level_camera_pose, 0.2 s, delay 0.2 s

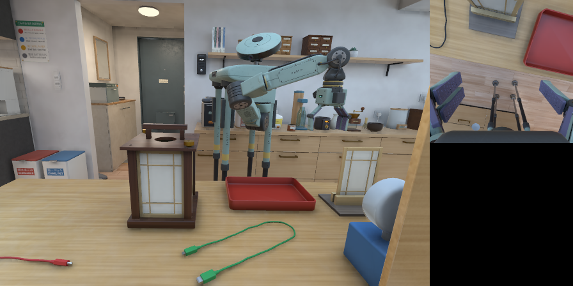R 409 133 785, 0 100 0, -97 0 -24, 120. Base. Camera 1159, 1 24 97, 100 -3 0
R602533446500600500403500476120 B500500500

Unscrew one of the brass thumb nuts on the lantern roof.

R602525446500600500403500476120
